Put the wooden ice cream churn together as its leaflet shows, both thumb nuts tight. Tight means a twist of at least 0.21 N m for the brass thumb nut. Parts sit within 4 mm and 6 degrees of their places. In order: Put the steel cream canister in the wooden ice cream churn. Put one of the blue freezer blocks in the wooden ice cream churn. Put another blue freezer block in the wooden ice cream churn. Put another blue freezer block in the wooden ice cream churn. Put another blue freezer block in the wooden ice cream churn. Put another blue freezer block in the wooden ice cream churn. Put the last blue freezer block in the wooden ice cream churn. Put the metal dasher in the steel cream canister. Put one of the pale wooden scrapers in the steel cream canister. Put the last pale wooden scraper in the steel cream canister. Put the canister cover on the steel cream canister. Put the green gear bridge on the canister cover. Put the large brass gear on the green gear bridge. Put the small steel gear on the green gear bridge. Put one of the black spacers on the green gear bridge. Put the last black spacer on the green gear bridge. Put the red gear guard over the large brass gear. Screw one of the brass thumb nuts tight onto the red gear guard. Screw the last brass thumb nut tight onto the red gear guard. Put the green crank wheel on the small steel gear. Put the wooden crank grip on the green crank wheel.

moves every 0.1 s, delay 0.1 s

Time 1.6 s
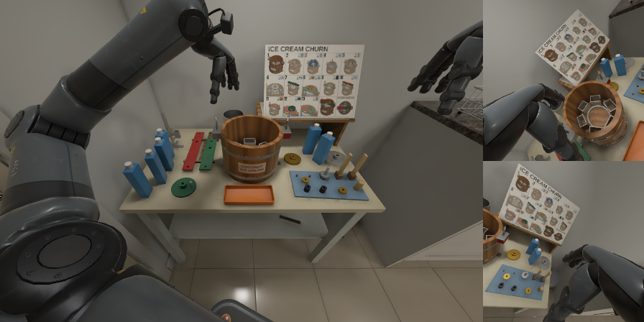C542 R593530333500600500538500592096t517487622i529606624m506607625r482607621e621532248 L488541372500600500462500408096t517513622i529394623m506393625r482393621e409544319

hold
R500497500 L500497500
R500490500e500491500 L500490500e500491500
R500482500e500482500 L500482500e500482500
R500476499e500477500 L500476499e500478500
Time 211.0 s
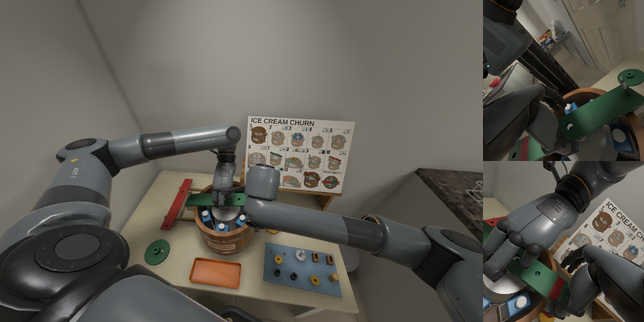C542 R510619340505600500502500600069t517504623i527589625m506590625r487540567e590580279 L481624342505600499510501600066t517494624i527412625m506411625r487460566e412563321

R489502501499504493500 L478503503499501494500i500499500
R489502501499504493500 L479503503499501495500m500499500
R490504501500504494500 L480504503499501495500
R491505500500504494500 L480505503499500494500
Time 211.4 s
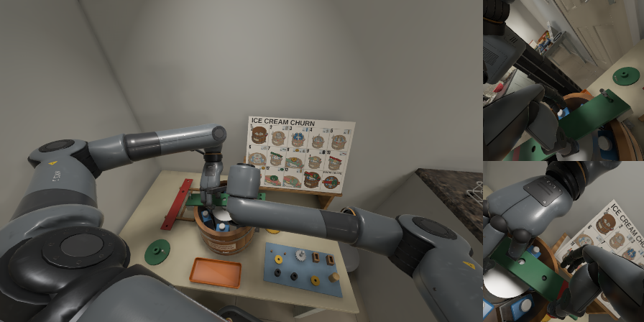C542 R505620340515599498509501600069t517504623i527589625m506590625r487540567e582579283 L472626343513599497511502599067t517495624i527411625m506411625r487460566e406560316

R493507500500503495500 L484508502499500495500
R496511500500502497500 L489512501499501497500
R500511500 L496513500
R502508500 L501511499
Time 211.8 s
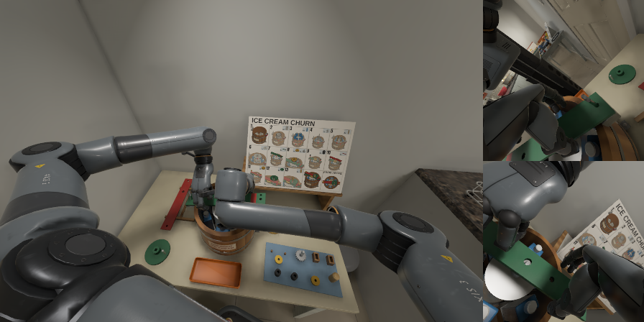C542 R504624340520598497512500599069t517504623i527589625m506590625r487540567e577580285 L468630344519598495512502599067t517495624i527411625m506411625r487460566e404560313

R502505499 L502506499
L501502500
hold
Rt500503500i500497500m500497500 Lt500499500i500501500m500503500
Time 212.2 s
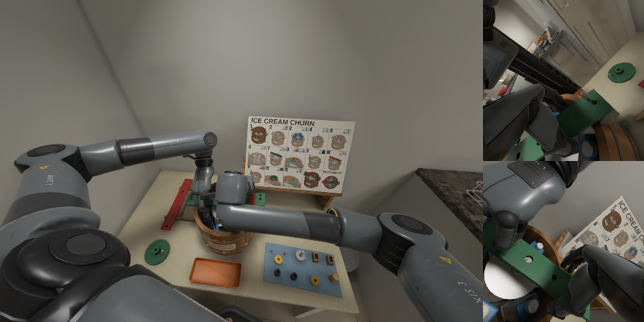C542 R504626340520598497512500599069t517504623i527589625m506590625r487540567e577580284 L468632344519598495512502599067t517495624i527411625m506411625r487460566e404561314

Rt500506500i500495500m500495500 Lt500497500i500504500m500505500
Rm500495500 Lm500505500
Rt500505500i500495500m500495500 Lt500497500m500505500
Rt500505500i500495500m500495500 Lt500497500i500504500m500505500
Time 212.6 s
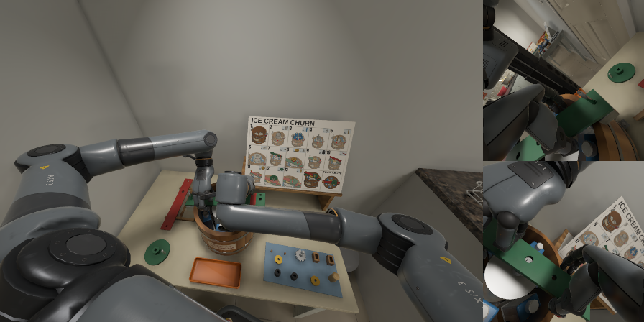C542 R504626340519598497512500599058t517510623i527584625m506584625r487540567e577580284 L468632344518598495512502599060t517492624i527415625m506416625r487460566e403561314

Ri500495500m500495500 Lt500497500i500504500m500505500
Rt500499500i500495500m500495500 Lt500497500i500504500m500505500
Ri500495500m500495500 Lt500497500i500504500m500505500
Rt500501500i500499500m500499500 Lt500502500i500505500m500505500
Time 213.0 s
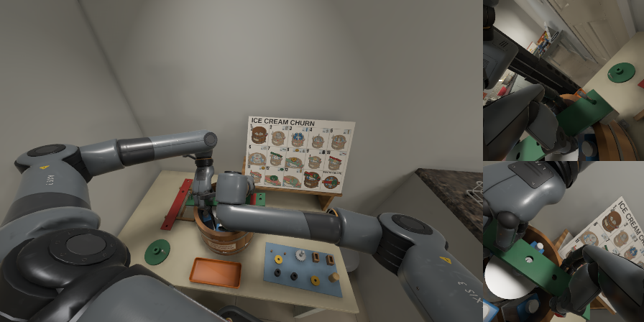C542 R504626340520598497512500599052t517510623i526579625m506579625r487540567e577580284 L468632344518598495512502599053t517490624i527419625m506421625r487460566e404561314

Rt500513499i500497499m500497499r500500498 Li500505500m500501500
Rt501523497i499492499m500493498r500500497 Li499506500
Rt502529495i499488498m500488497 L500500500t500499500i500501500m500502500
Rt502526495i499487498r500500497 Lt501489499i500505499m500506498r500500499
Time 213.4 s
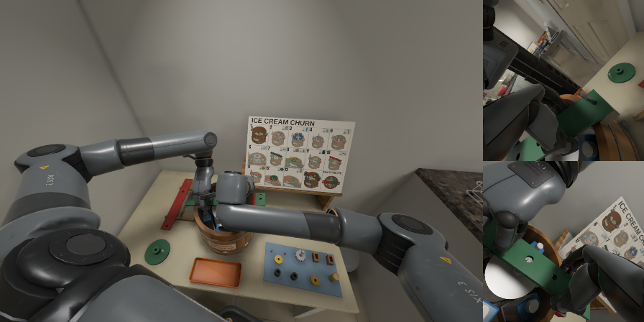C542 R504626340520598497512500599049t517514623i526579625m506579625r487540564e577580284 L468632344518598495512502599052t517492624i526423625m506423625r487460566e403561314

Rt502527495i499485498m500485497r500500497 Lt501479498i499509498m500511497r500500497
Lt502473496i499513497m500514496
Rr500500497 Lr500500497
Rm500486496 Lt502473495i499515497m500515496r500500497
Lr500500497
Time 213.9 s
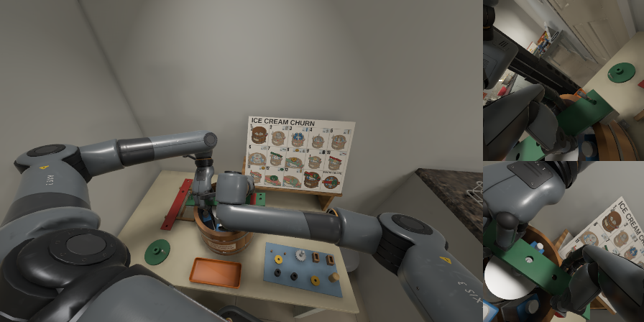C542 R504626340520598497512500599048t516514624i526578625m506579625r487540560e577580284 L468632344519598496512502599048t517489624i526424625m506424625r487460563e404561314

Rr500501497 Lr500500497
Lr500500497
hold
hold
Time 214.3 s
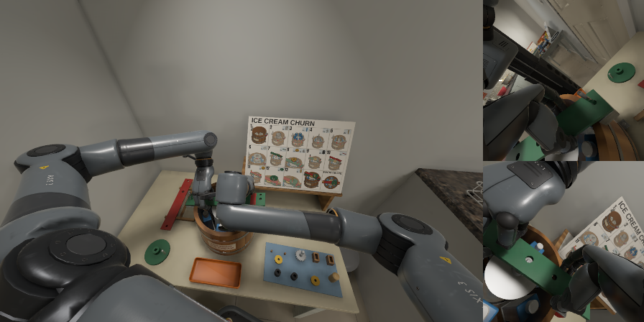C542 R504626340520598497512500599048t516514624i526578625m506578625r487541557e577580284 L468632344518598495512502599048t517489623i526424625m506424625r487460559e403561313

Rt503527495r500501499 Lr500499498
R500500500
hold
Lr500498499
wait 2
R500499500 L500498500
R500498500500500501500 L501496500500499501500
R501497500501499502500 L501494500501499502500
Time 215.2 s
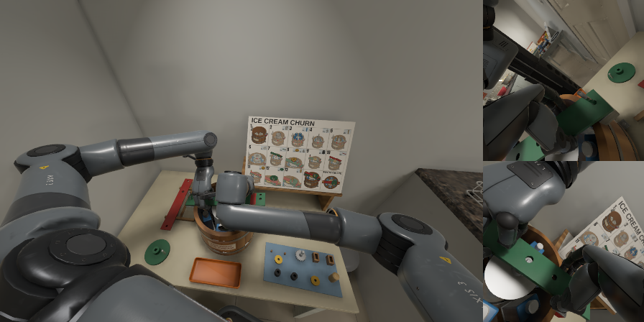C542 R504626340519598497512500599048t516514624i526578625m506578625r486542556e578580284 L468632344518598495512502599048t517489623i526424625m506424625r486457556e404561314

R501497499501499503500e507497499 L501493500501500503500
R501497499500500503500 L501492499501500503500
R501497500500500503500 L501493500500499502500
R501497500501499503500 L501494500500499502500
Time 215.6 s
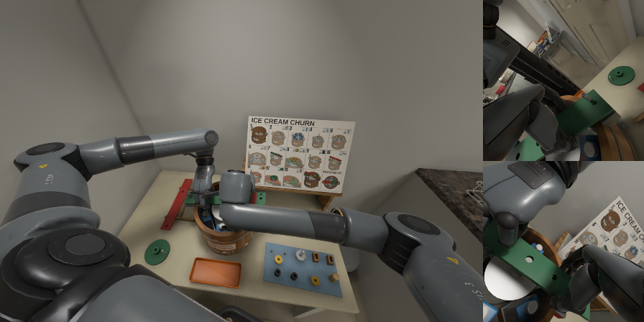C542 R504624340515599498511500599048t517514624i526578625m506578625r486542556e580580284 L468629344514599497511502599048t517489623i526425625m506424625r486457556e404560314

R501498500501499503500 L501494500500499503500
R501498500500500503500 L501493500501500503500
R501497500500500503500 L501493499501500503500
R501497500500499503500 L501493500500499503500
